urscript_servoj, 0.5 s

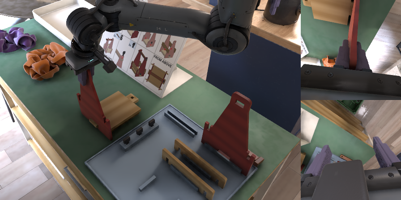R joints 24 -10 -45 81 35 -108 12, 461 58 1182, 0 0 -100, 0 -100 0, 94. L joints 17 -9 77 102 53 -78 -86, 203 599 1078, 20 20 -96, -72 69 -1, 13. Torso joints 772. Base. Camera -437 374 1628, 71 3 -70, 4 -100 0
servoj([0.4246, -0.1825, -0.7901, 1.4063, 0.6039, -1.8862, 0.2105]) # right
rq_move(0) # right
servoj([0.2887, -0.1614, 1.3411, 1.7770, 0.9214, -1.3648, -1.4962]) # left
rq_move(219) # left
set_torso([0.772])
set_base([0.000, 0.000, 0.0000])

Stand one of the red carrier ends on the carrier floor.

servoj([0.2913, -0.1814, 1.3198, 1.7847, 0.9324, -1.3543, -1.4865]) # left
rq_move(254) # left
set_base([0.000, 0.000, 0.0002])
